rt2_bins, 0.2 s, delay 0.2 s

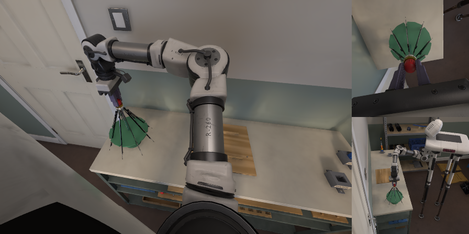R 523 494 300, 0 0 -100, -92 -38 0, 24. Base. Head 30 47. Camera 239 40 710, 59 34 -73, 50 -87 0

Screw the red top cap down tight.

0 128 128 128 128 128 151 177 128 128 128 128 128
